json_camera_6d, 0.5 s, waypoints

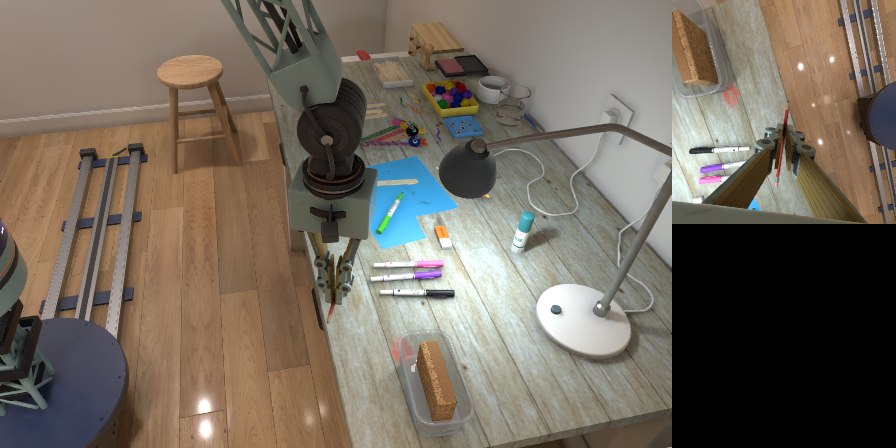R -1 114 912, 1 75 66, -98 -14 17, 5. Camera 766, 0 -74 -67
{"arm": {"position": [-0.001, 0.114, 0.912], "rotation": [-0.215, 0.650, -0.729, -0.976, -0.137, 0.167], "gripper": 0.005}}

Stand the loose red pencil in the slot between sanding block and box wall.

{"arm": {"position": [0.080, 0.102, 0.808], "rotation": [0.052, 0.277, -0.959, -0.985, 0.172, -0.004], "gripper": 0.000}}
